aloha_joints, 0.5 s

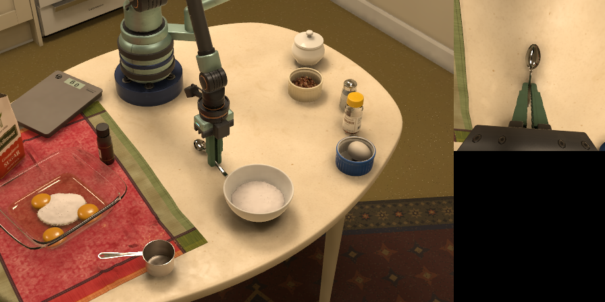R joints -38 30 123 27 -3, 273 210 13, -1 0 -100, -65 76 0, 6. Camera 1506 404 1190, -73 -10 -68, -13 99 -1
[-0.657, 0.527, 2.154, 0.469, -0.050, 0.07]

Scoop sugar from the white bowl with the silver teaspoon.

[-0.660, 0.335, 2.136, 0.662, -0.059, 0.01]
